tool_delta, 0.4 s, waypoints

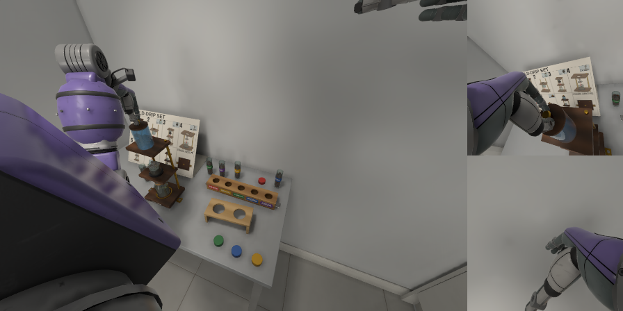R 205 -18 285, -37 13 92, 91 -15 39, 96, tips 15 -12 123, 21 106 124, 4 106 125, -13 107 122. L -324 274 532, 5 100 1, 23 0 -97, 5, tips 16 -32 124, 16 -59 125, 7 -45 63, -11 -43 55. Base. Camera 665, 0 63 78, 100 0 0

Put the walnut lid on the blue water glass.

R500500500 L500500500500500500503t500502500i500497500m500500501r500500500
